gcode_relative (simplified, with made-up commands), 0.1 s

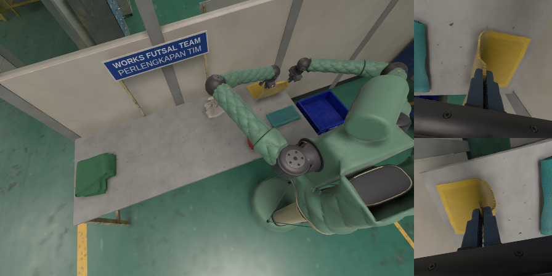R 777 -299 1015, 27 4 -96, -96 0 -27, 4. L 776 -83 1042, 27 -8 -96, 96 0 27, 3. Base. Camera -75 601 2160, 46 -7 -88, -33 -94 -9

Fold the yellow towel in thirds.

T1 G91 G1 X-8.0 Y0.2 Z-8.5 A-0.3 B0.5 C0.0 S0.0
T2 G91 G1 X-8.3 Y0.1 Z-8.7 A0.2 B0.5 C0.0 S0.0
